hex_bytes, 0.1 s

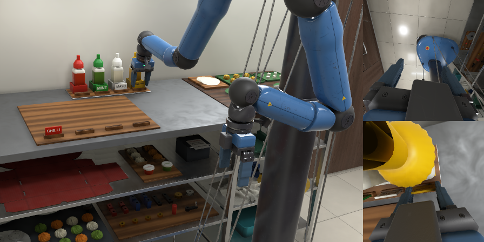R -150 627 1977, -12 97 23, 89 0 46, 55. L 177 559 1041, 0 100 0, -38 0 93, 94. Base. Camera 673, 3 38 93, 100 -7 0

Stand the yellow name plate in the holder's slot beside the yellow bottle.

7FB7FF81980080080074C800800800800800800000800800800
